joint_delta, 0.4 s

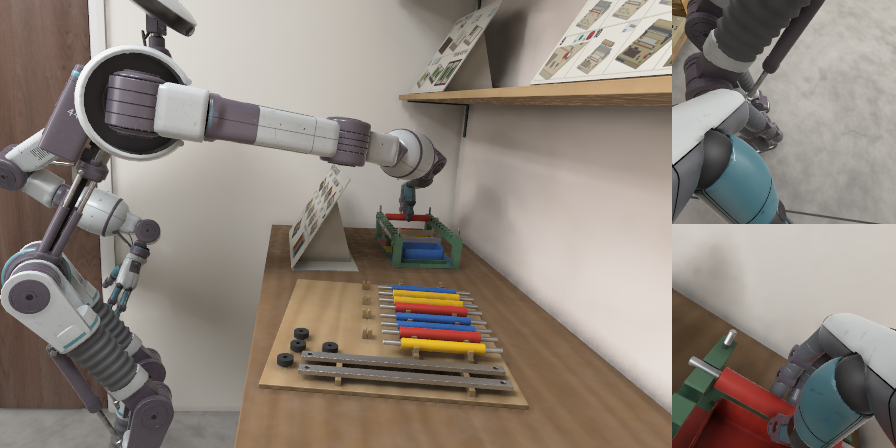R joints 108 6 -93 36 123 -50 -53, 967 110 922, 4 11 -99, 35 93 12, 18, tips 21 39 153, 33 77 155, 9 77 155. L joints -34 35 8 128 49 -87 -62, -4 355 619, -53 33 -78, -1 92 40, 119, tips 21 14 152, 30 -130 154, 6 -130 154. Torso joints 455. Base. Camera -14 -1360 1280, 42 88 -23, 91 -42 6

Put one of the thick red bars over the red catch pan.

R500500500500500500500498t500499500i500500500m500500500 Li500500500m500500500 B500500500
